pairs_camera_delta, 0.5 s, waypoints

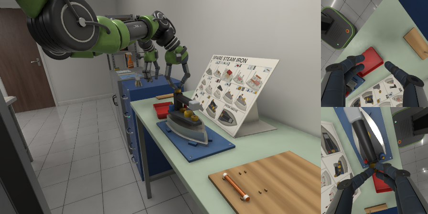R 69 -88 695, 7 94 35, -99 10 -8, 2, tips 0 -10 145, 12 9 146, -12 9 146. L -41 -157 920, 8 93 35, 52 -34 79, 45, tips 0 32 146, 12 -30 147, -12 -30 147. Base. Camera 344, -8 -93 -35

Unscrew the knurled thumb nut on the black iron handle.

R: position x=+1 y=-3 z=-3 rotation rx=-1.9 ry=-24.9 rz=-9.8 grip=+4 thumb thumb_x=+0 thumb_y=-3 thumb_z=+2 index index_x=+0 index_y=+1 index_z=+1 middle middle_x=+0 middle_y=+1 middle_z=+0 | L: position x=+0 y=+0 z=+0 rotation rx=+0.0 ry=+0.0 rz=+0.1 grip=+1 thumb thumb_x=+0 thumb_y=+0 thumb_z=+0 index index_x=+0 index_y=+0 index_z=+0 middle middle_x=+0 middle_y=+0 middle_z=+0 | base forward=+0 left=+0 turn_left=+0.0
